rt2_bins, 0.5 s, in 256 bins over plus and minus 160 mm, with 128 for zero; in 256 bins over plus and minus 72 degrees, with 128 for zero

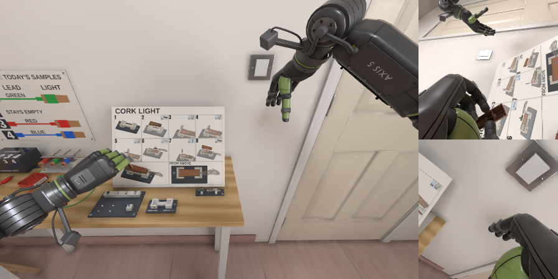R 549 -203 1109, 0 0 -100, 100 0 0, 96, tips 15 -12 123, 21 106 124, 4 106 125, -13 107 122, -28 104 102. L 501 244 966, 94 -20 -27, 2 83 -56, 5, tips 18 -32 106, 18 -61 108, 6 -44 67, -10 -41 59, -21 -41 54. Base. Camera 111 -1 1275, 86 -2 -52, -2 -100 0

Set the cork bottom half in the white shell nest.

0 128 128 128 128 128 128 0 128 128 128 128 128 128 128 128 128 128 128 128 128 128 128 153 128 116 146 136 137 250 128 128 128 128 128 128 128 128 128 128 128 128 128 128 128 128 128 128
